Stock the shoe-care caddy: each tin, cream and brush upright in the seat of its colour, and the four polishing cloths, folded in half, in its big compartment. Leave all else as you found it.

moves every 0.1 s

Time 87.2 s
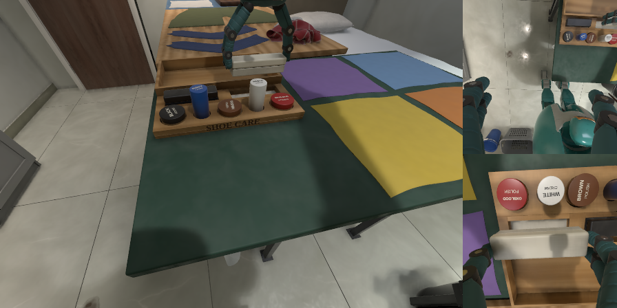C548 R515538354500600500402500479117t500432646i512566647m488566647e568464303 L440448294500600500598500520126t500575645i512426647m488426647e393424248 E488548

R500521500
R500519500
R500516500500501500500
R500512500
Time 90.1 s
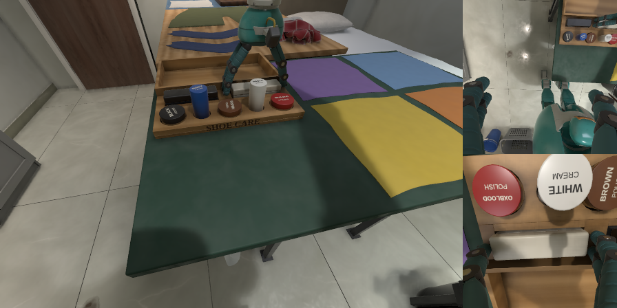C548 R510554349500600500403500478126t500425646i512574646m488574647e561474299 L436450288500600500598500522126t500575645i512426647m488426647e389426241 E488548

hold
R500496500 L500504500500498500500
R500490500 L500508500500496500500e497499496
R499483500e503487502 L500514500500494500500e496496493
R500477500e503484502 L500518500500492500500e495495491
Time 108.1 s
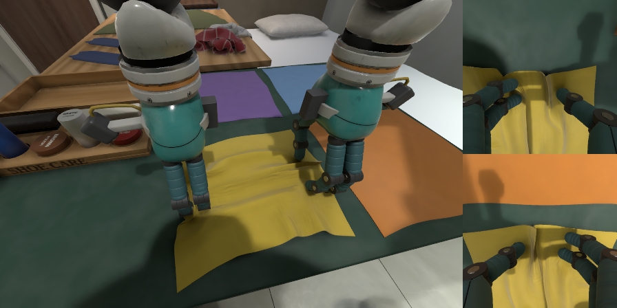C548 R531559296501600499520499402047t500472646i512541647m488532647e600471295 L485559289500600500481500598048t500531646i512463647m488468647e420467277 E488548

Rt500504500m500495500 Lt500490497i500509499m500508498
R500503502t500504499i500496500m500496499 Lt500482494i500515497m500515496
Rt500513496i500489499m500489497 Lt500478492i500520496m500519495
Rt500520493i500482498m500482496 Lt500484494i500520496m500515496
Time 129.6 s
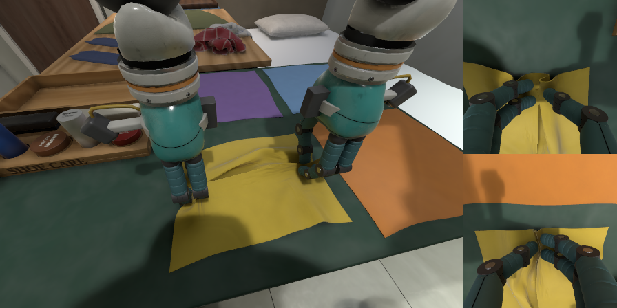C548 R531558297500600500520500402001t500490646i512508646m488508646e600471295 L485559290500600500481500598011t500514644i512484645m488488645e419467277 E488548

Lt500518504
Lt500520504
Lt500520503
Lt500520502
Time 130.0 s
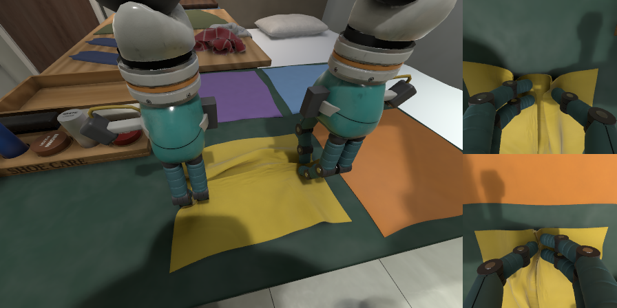C548 R531558297500600500520500402001t500490646i512508646m488508646e600471295 L485559289500600500481500598025t500526646i512482646m488486646e419467277 E488548

Lt500519502i500498501
R500500501 Lt500519501
Lt500519500
Lt500520500
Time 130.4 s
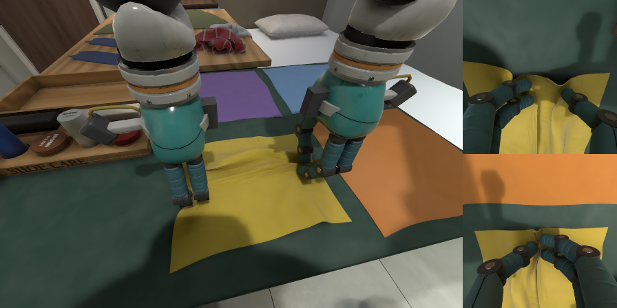C548 R531558297500600500520500402001t500490646i512508646m488508646e600471295 L485559289500600501481499598040t500541647i512481646m488485646e419467277 E488548

Lt500520499
Lt500517498
Lt500508499
L499503501t500492500i500488501m500484501
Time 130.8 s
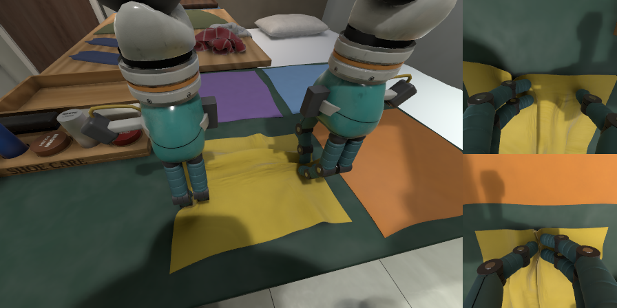C548 R531558297500600500520500402001t500490646i512508646m488508646e600471295 L485559289500600500481500598058t500557645i512481646m488485646e419467277 E488548

L499499501t500482500
L499495500t500483500
L500490499t500488499i500494500
L501488500t500497500i500502500m500502500
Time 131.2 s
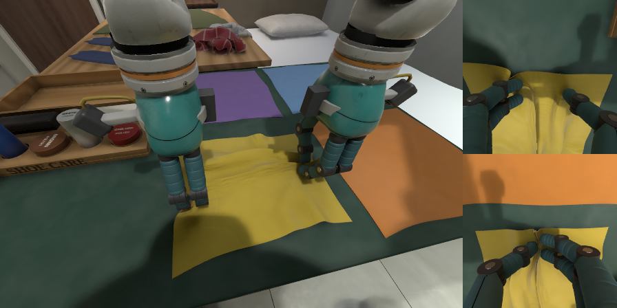C548 R531558297500600500520500402001t500490646i512508646m488508646e600471295 L485556289500600500481500598052t500538645i512470647m488470647e419466277 E488548

L503490500t500494499i500510498m500510498
L504493500t500497500i500499500m500499500
L506496500t500495500m500496500
L507499500
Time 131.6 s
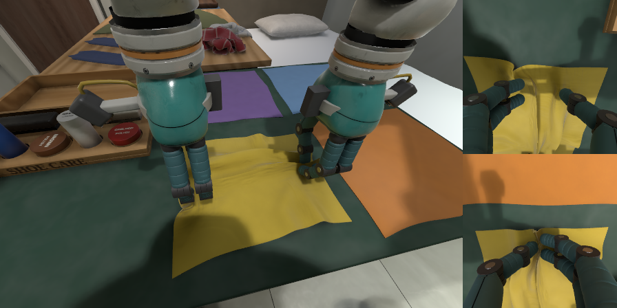C548 R531558297500600500520500402001t500490646i512508646m488508646e600471295 L487554290500600500480500598046t500534645i512471647m488471647e420464277 E488548

L505500500t500497500
hold
hold
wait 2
L501503500
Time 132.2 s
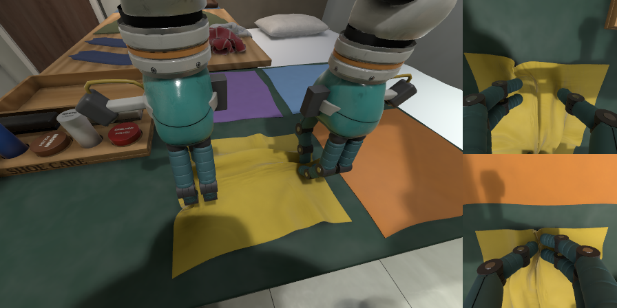C548 R531558297500600500520500402001t500490646i512508646m488508646e600471295 L488554290500600500481500598046t500532645i512469647m488469647e421464277 E488548

L502505501
L502506501
L502506500
L501506500
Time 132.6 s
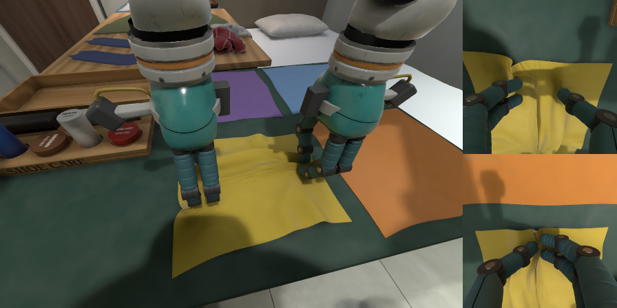C548 R531558297500600500520500402001t500490646i512508646m488508646e600471295 L488555290500600500480500598046t500532645i512469647m488469647e422466278 E488548

L501505500
L500505500
L500504500
L500505500
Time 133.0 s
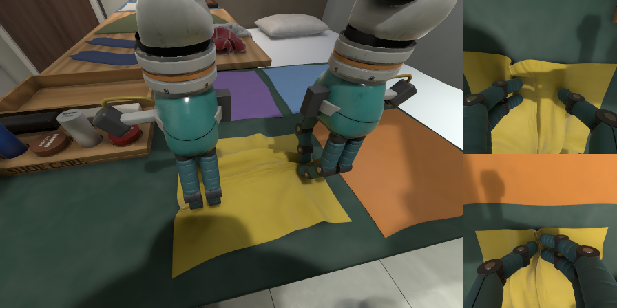C548 R531558297500600500520500402001t500490646i512508646m488508646e600471295 L489558290500600500480500598046t500532645i512469647m488469647e422467278 E488548

L500504500
L500504500
L500504500
hold
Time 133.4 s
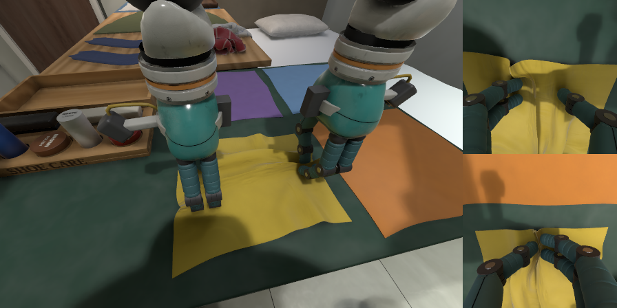C548 R531558297500600500520500402001t500490646i512508646m488508646e600471295 L489559290500600500481500598046t500532645i512469647m488469646e423468278 E488548

hold
Lt500491500i500510500m500509500
Lt500488502i500509502m500509502
Lt500488502i500509502m500509502
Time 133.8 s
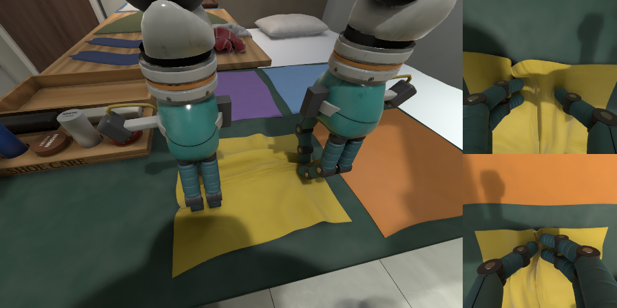C548 R531558297500600500520500402001t500490646i512508646m488508646e600471295 L489559290500600499481501598040t500528645i512471647m488471647e423468278 E488548

Lt500487500i500511500m500510500
Lt500487499i500513499m500513499
Li500514498m500513498
Li500514498m500513498
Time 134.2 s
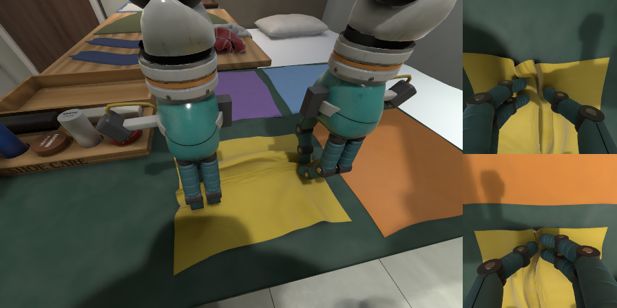C548 R531558297500600500520500402001t500490646i512508646m488508646e600471295 L489559289500600499481501598019t500513646i512475649m488479648e423468278 E488548

Lm500512498
hold
Li500515498
hold
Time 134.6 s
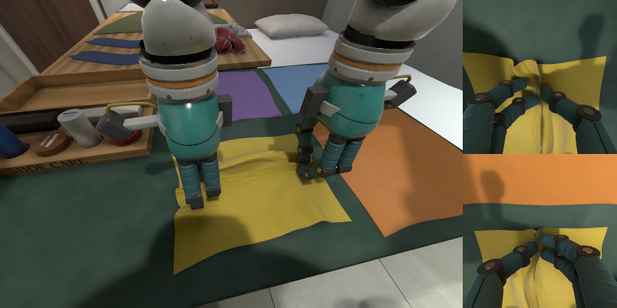C548 R531558297500600500520500402001t500490646i512508646m488508646e600471295 L489559289500600499481501598009t500510646i512475649m488492646e423468278 E488548

Li500515497
Li500516497
R500500501 L499503504
L499502503
R500499501 L499500502i500513497
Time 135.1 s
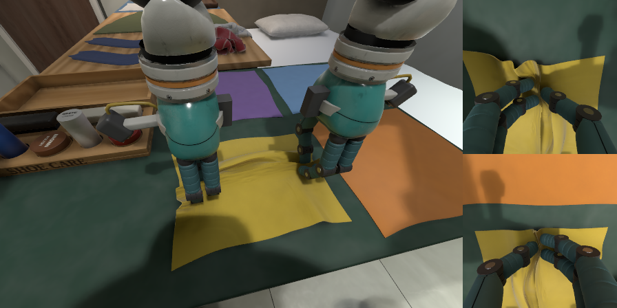C548 R531558297500600500520500402001t500490646i512508646m488508646e600471295 L489559290500600499480501598003t500510646i512487648m488493646e423468278 E488548

L499499501
hold
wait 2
L500500500
hold
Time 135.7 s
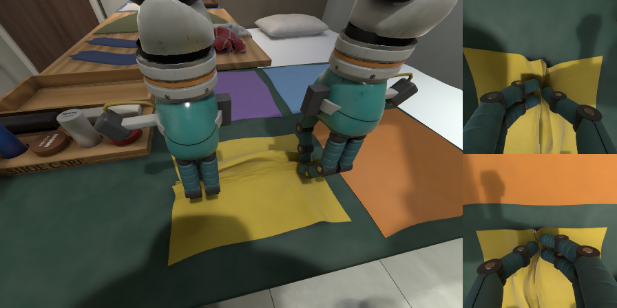C548 R531558297500600500520500402001t500490646i512508646m488508646e600470295 L489558289500600500481500598001t500510646i512492647m488492646e422468278 E488548

hold
hold
R500496500 L500495500
R500491500 L500491499
R500487500 L500488499
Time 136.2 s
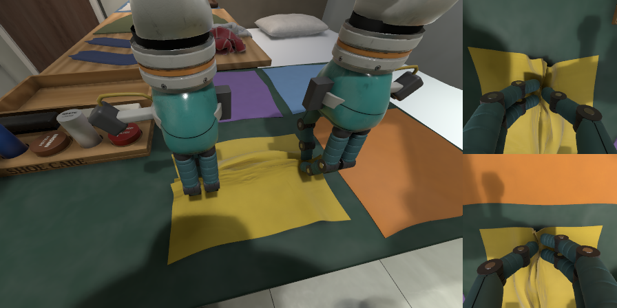C548 R531556297500600500520500402001t500490646i512508646m488508646e601469295 L489556289500600500480500598001t500510646i512492647m488492646e422466278 E488548

R501487500 L499488499
R501487501 L499487500
R501487501 L500487500
R500487501 L500487500
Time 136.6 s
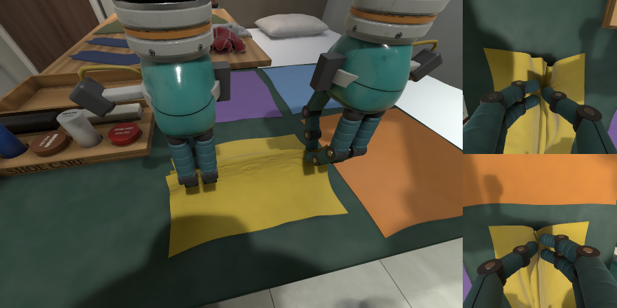C548 R532551297500600500520500402001t500490646i512508646m488508646e602466294 L489551289500600500480500598001t500510646i512492647m488492646e421463277 E488548

R500487501 L499487499
R501485500 L499485499
R501483500 L500482500e499486499
R500480500 L500480500e499484499
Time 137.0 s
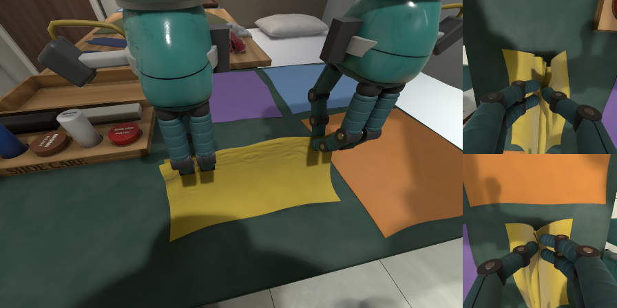C548 R532543297500600500520500402001t500490646i512508646m488508646e603462294 L488543289500600500480500598001t500510646i512492647m488492646e420458277 E488548

R500479500 L499479500
R501479500 L499479499
R501478500 L500478500
R501478500 L500478500
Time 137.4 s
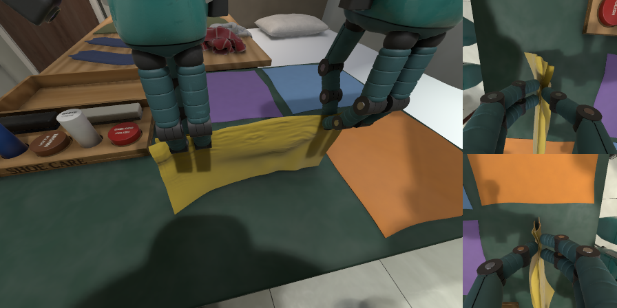C548 R532535297500600500520500402001t500489646i512508646m488508646e604457293 L488535289500600500480500598001t500511646i512492647m488492646e419452276 E488548

R500478500 L500479499
R500479500 L499479500
R500480500 L499479500
R501484500 L500483500
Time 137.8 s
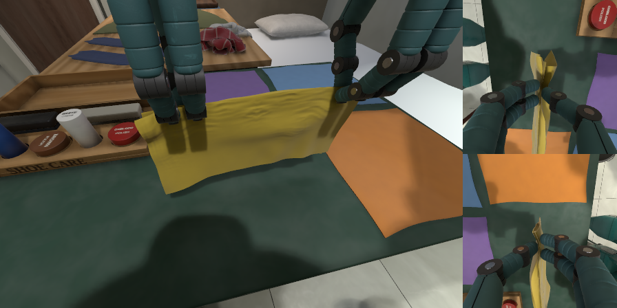C548 R532524297500600500520500402001t500489646i512508646m488508646e605452291 L488524289500600500480500598001t500511646i512492646m488492646e418447275 E488548

R501488500 L500489500
R500494500 L500494500
hold
R500500500
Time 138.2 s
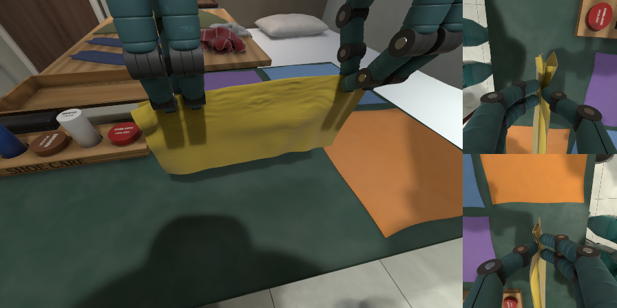C548 R532522297500600500520500402001t500489646i512508646m488508646e605450291 L488522289500600500480500598001t500510646i512492646m488492646e417445274 E488548

hold
hold
hold
hold
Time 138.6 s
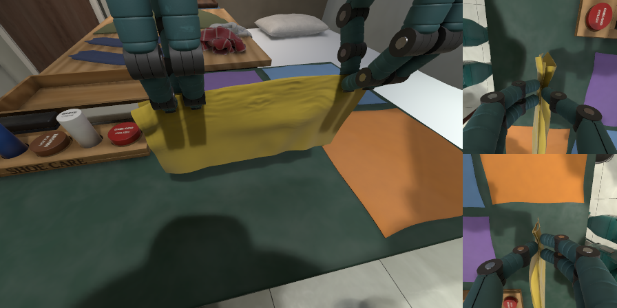C548 R532522297500600500520500402001t500489646i512508646m488508646e605450291 L488522289500600500480500598001t500510646i512492646m488492646e417445274 E488548

hold
hold
hold
hold
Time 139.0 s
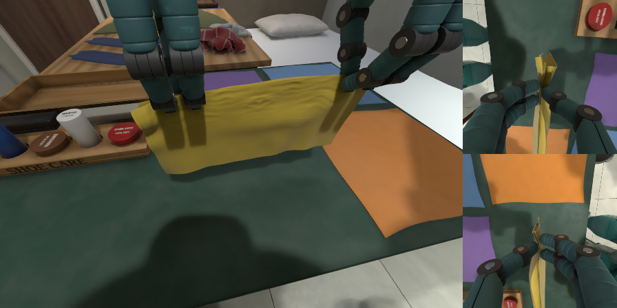C548 R532522297500600500520500402001t500489646i512508646m488508646e605450291 L488522289500600500480500598001t500510646i512492646m488492646e417445274 E488548

hold
hold
hold
hold
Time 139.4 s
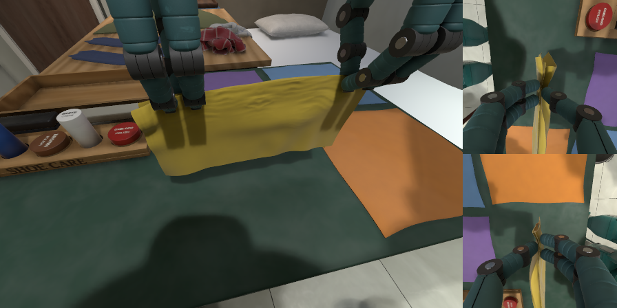C548 R532522297500600500520500402001t500489646i512508646m488508646e605450291 L488522289500600500480500598001t500510646i512492646m488492646e417445274 E488548

hold
hold
hold
hold
R498500504501500500500 L498500503
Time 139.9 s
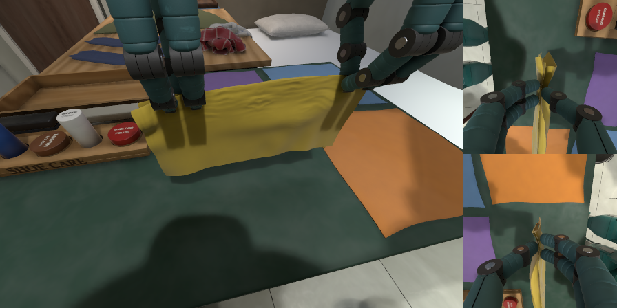C548 R532522297500600500520500402001t500489646i512508646m488508646e605450291 L488522289500600500480500598001t500510646i512492646m488492646e417445274 E488548

R497500508e497497501 L496500507501500500500
R495499512502500501500 L494500512502500501500
R493498515503500501500 L493499515503500501500
R491500518503500500500 L492500518503500500500
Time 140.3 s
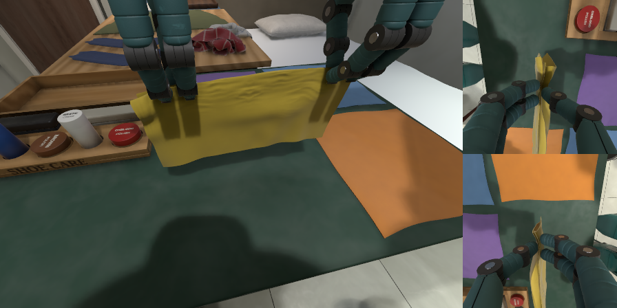C548 R529522303499600503520503402001t500489646i512508646m488508646e603450292 L486523295499600503480497598001t500510646i512492646m488492646e417445274 E488548

R489499522503500500500 L490499522503500500500
R488498526504500501500 L488498526504500501500
R487498528505500502500 L487498528505500501500
R486498530505500501500 L486498530505500501500
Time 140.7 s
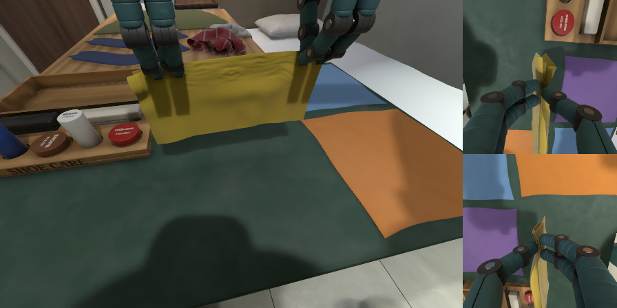C548 R524522314498600509520509402001t500489646i512508646m488508646e599451295 L480522306498600509480490598001t500510646i512492646m488492646e415446273 E488548

R485499530505500501500 L486499531505500501500
R485499531505500501500 L486499531505500501500
R485498531505500501500e485499507 L486498531505500501500
R485498530505500501500 L486498531505500501500e500498500
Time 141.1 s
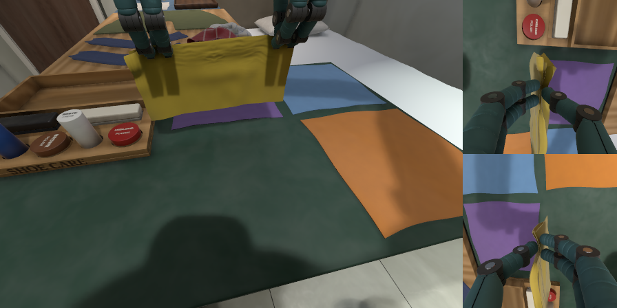C548 R518521326497599515520515403001t500489646i512508646m488508646e592452298 L475521318497599515481484597001t500511646i512492646m488492646e414447273 E488548

R486498530506500501500 L486498531505500501500
R486498531506500502500 L486497531506500501500
R485499531505500502500 L486499530506500501500
R485499531505500501500 L486499531505500501500
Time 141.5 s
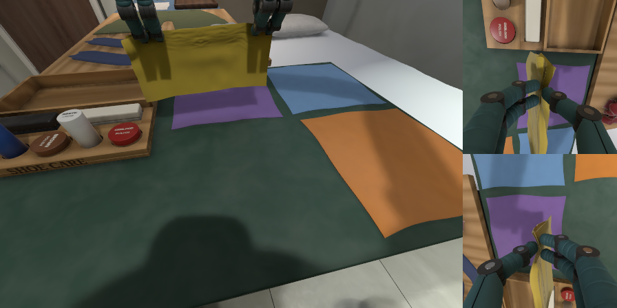C548 R511520341495597523520523405001t500489646i512508646m488508646e585453301 L468520333495597524481476595001t500511646i512492646m488492646e414447273 E488548

R485498531505500501500 L486499531505500501500
R486498531506500501500 L486499531505500501500
R486499530506500501500 L486499530505500501500
R486499530505500501500 L486499530505500501500
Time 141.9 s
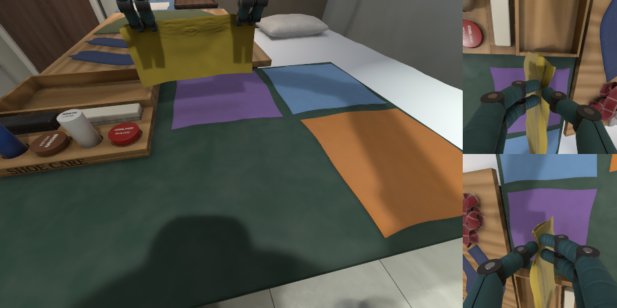C548 R505520355494595530519531407001t500489646i512508646m488507646e576455303 L462520347494595530482469593001t500511646i512492646m488492646e416449274 E488548

R485498530505500501500 L486498531506500501500
R485498530505500501500e478501503 L487498530506500501500
R486498528505500501500 L487498528505500501500
R488499525505500501500 L489499525504500501500
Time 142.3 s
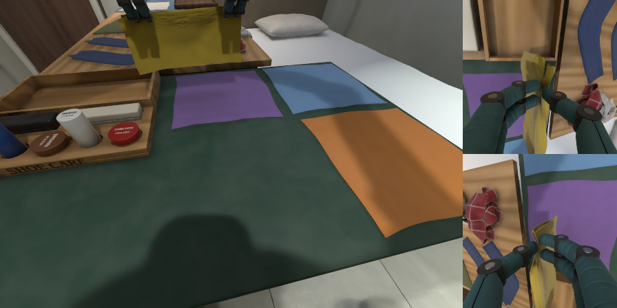C548 R499519367493593536519537409001t500489646i512508646m488507646e567456305 L456519359492593537482462591001t500511646i512492646m488492646e419452276 E488548

R490499522504500501500 L491499522504500500500
R492499518503500501500 L492499518503500500500
R493500514503500501500 L493500514503500500500
R495500510 L495499511
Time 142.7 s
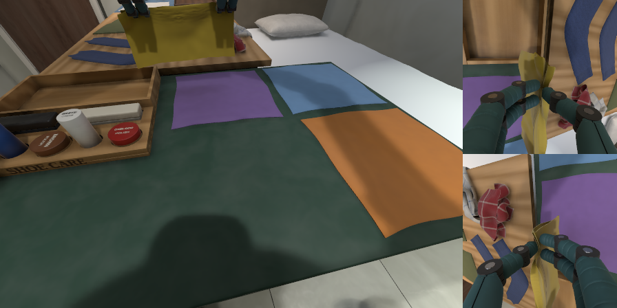C548 R496518375492591540519541411001t500489646i512508646m488507646e560458305 L452519367492591541482459589001t500511646i512492646m488492646e422454277 E488548

R497500507 L497500508502500501500
R499500504501501500500 L499499504
hold
R499500500
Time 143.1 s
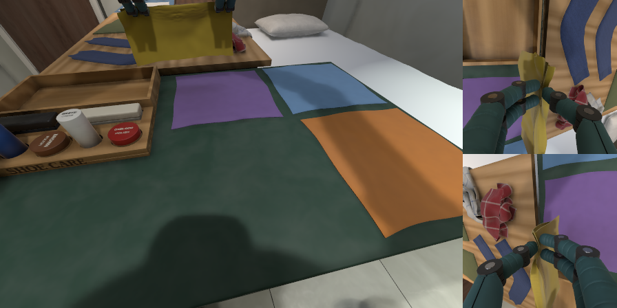C548 R495518376492591541518542411001t500489646i512508646m488507646e558459305 L452519368492590542483457589001t500511646i512492646m488492646e423455278 E488548

L500500500
R500500500
hold
B500502500
